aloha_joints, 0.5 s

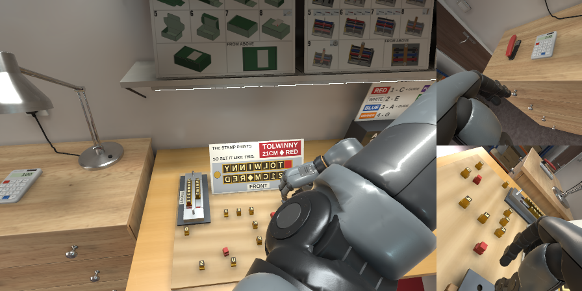R joints 37 138 -120 116 25 46 16, 188 -545 960, 14 -7 -99, 76 65 6, 7, tips 17 30 124, 25 63 125, 6 44 75, -13 40 66. L joints 42 56 -21 124 51 -99 50, 569 208 1183, 0 0 -100, -100 0 0, 96, tips 17 13 122, 29 -106 123, 6 -107 125, -18 -107 121. Torso joints 725. Base. Head -51 38. Camera 104 -67 1494, 50 -62 -61, -78 -63 0
[0.739, 0.978, -0.359, 2.158, 0.888, -1.730, 0.876, 1.00, 0.017, 0.013, 0.122, 0.029, -0.106, 0.123, 0.006, -0.107, 0.125, -0.018, -0.107, 0.121, 0.638, 2.412, -2.096, 2.030, 0.428, 0.800, 0.286, 0.07, 0.017, 0.030, 0.124, 0.025, 0.063, 0.125, 0.006, 0.044, 0.075, -0.013, 0.040, 0.066, 0.725, 0.000, 0.000, 0.000, -0.888, 0.656]

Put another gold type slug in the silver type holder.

[0.742, 0.977, -0.361, 2.157, 0.888, -1.731, 0.876, 1.00, 0.017, 0.013, 0.122, 0.029, -0.106, 0.123, 0.006, -0.107, 0.125, -0.018, -0.107, 0.121, 0.531, 2.448, -2.102, 2.207, 1.467, 0.603, -0.066, 0.07, 0.017, 0.030, 0.124, 0.025, 0.063, 0.125, 0.006, 0.044, 0.075, -0.013, 0.040, 0.066, 0.725, 0.000, 0.000, 0.000, -0.886, 0.656]
